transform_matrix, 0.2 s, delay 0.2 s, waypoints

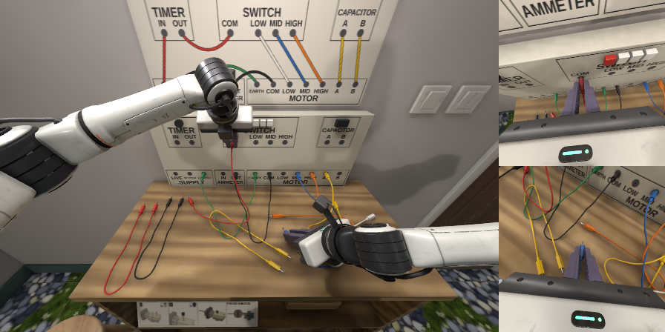R 443 -116 877, 57 32 -76, 49 -87 0, 12. L 641 66 1076, 63 1 -78, 2 -100 1, 12. Base. Head 1 35. Camera 156 1 1325, 82 1 -57, 2 -100 0
right matrix: 0.667 0.486 0.565 0.443 0.370 -0.874 0.315 -0.116 0.647 -0.001 -0.762 0.877; gripper: 0.012
left matrix: 0.777 0.021 0.629 0.641 0.020 -1.000 0.009 0.066 0.629 0.005 -0.777 1.076; gripper: 0.012
base: 0.000 0.000 0.000
head: 0.016 0.610

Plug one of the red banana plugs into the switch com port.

right matrix: 0.670 0.479 0.567 0.444 0.367 -0.878 0.308 -0.116 0.645 0.001 -0.764 0.878; gripper: 0.000
left matrix: 0.769 0.023 0.639 0.648 0.022 -1.000 0.009 0.066 0.639 0.008 -0.769 1.075; gripper: 0.000
